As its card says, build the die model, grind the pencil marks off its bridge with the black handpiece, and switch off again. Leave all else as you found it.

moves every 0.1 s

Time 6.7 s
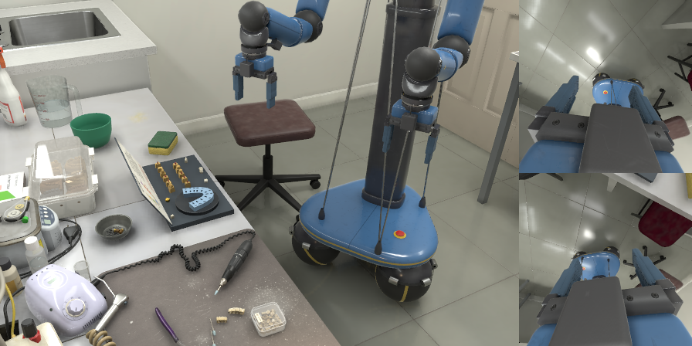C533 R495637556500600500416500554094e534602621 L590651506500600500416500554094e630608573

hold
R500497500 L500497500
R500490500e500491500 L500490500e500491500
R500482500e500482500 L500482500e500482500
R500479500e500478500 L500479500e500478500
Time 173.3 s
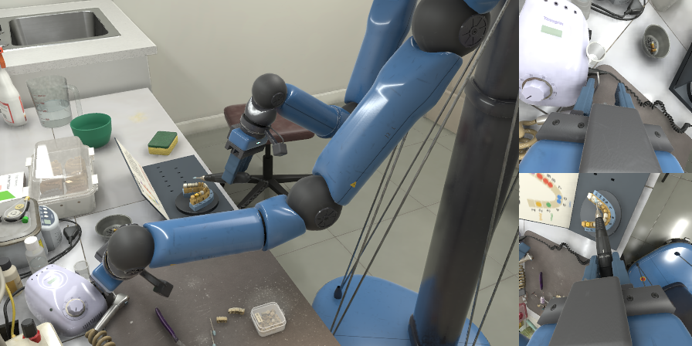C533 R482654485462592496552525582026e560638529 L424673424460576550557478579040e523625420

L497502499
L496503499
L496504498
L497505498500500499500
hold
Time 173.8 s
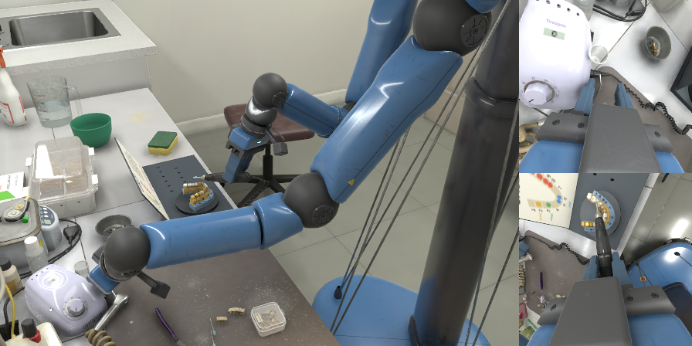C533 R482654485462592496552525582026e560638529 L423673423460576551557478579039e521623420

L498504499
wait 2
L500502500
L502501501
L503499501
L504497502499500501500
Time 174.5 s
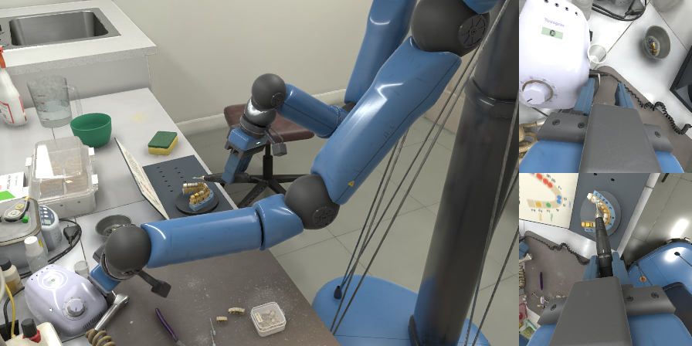C533 R481654485462592496552525582026e560638529 L423673424460577550557478579040e522624420

L503494501497500503500
L502491501495500505500
L501490500493500506500
L501490500493500507500
L500491500493501507500
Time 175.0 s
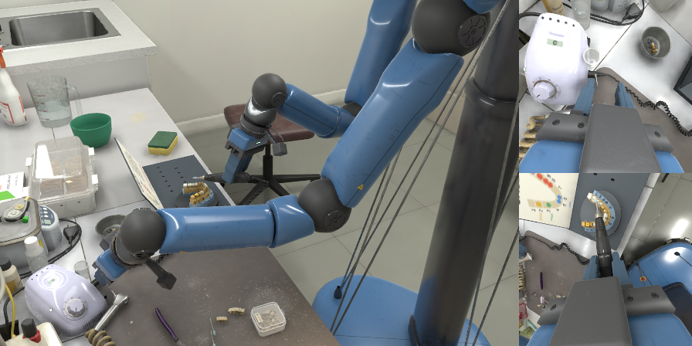C533 R481654485462592496552525582026e560638529 L424669424452577542559493580040e528628423

L500492501494501506500
L500495500496500503500
L501497500
L501499500500500501500
L500500500
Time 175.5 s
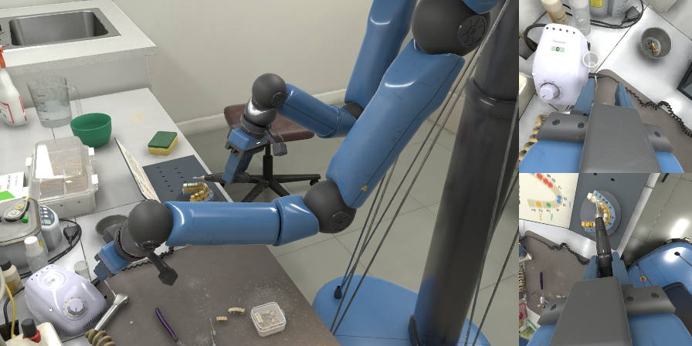C533 R481654485462592496552525582026e560638529 L424667424448577538560500580040e531630425

hold
hold
hold
L501494500
L501489500500499500500
L500486498502496498500
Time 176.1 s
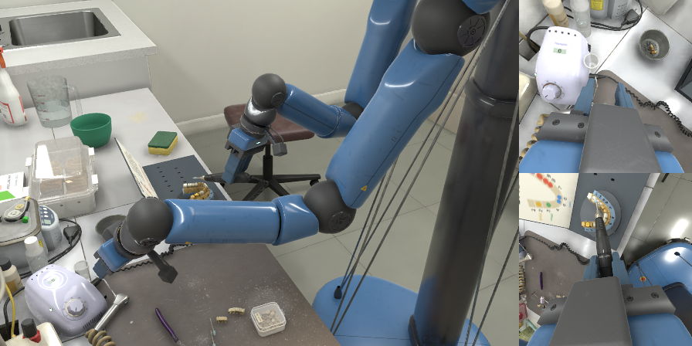C533 R481654485462592496552525582026e560638529 L424664424448576538559500581040e531630425

L499487497505491495500
L498491493509484491500
L497497490513476487500
L497500488516469484500
L497501486518464482500
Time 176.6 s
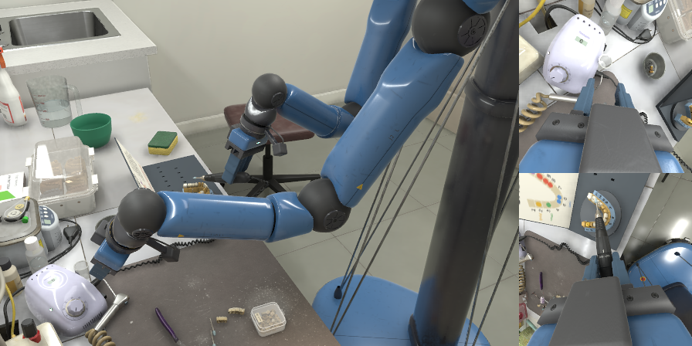C533 R482654485462592496552525582026e560638529 L423661420450579535531478593040e527628423

L496501485520461481500
L496502484520458481500
L497502484520457481500
L497502484520456482500
L496501484519456483500
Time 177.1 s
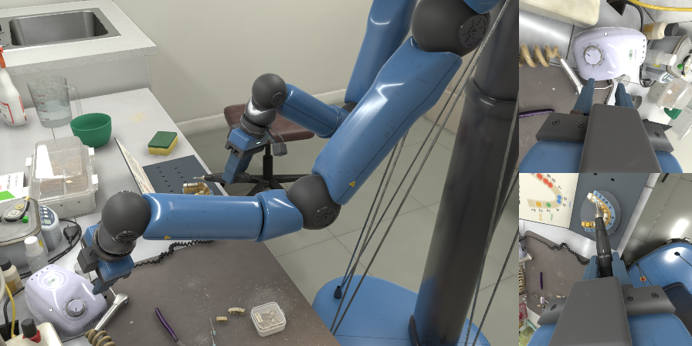C533 R481654485462592496552525582026e560638529 L421662411455585528441448562040e522624420

L496501484518456484500
L496501485517457485500
L497501485516458486500
L497501487514462489500
L498501489512467490500
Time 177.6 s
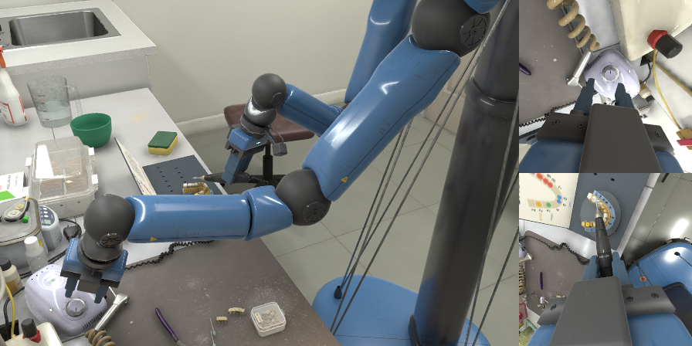C533 R481654485462592496552525582026e560638529 L419663403459589522409460490040e517620417

L498500491509473492500
L498500492507479494500
L499501495505485496500
L500499497503490498500
L500499499501495499500
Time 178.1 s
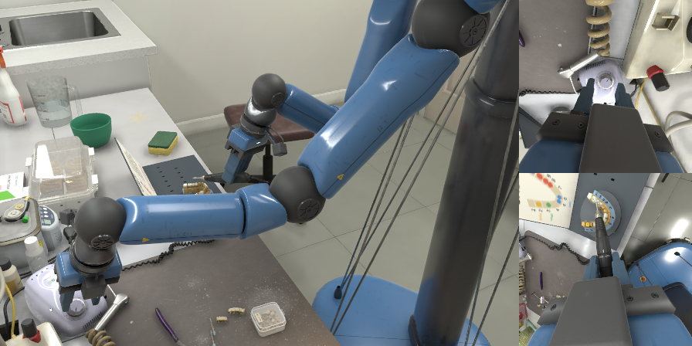C533 R481654485462592496552525582026e560638529 L418664399462591518419476447040e515617416

L500500499500498500500
hold
hold
hold
L498503502
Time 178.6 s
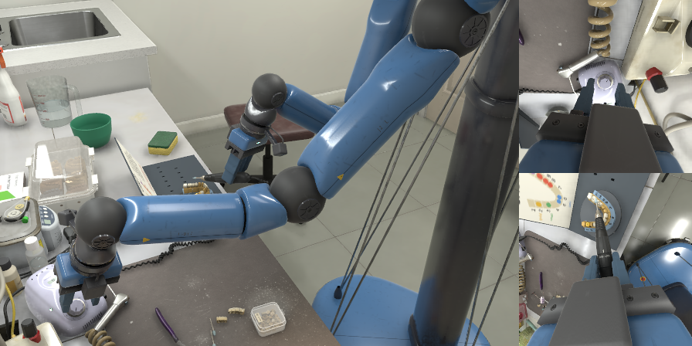C533 R481654485462592496552525582026e560638529 L418664399461591517420476446040e515617416

L496506503
L495508504
L495510505
L496508504
L497504502
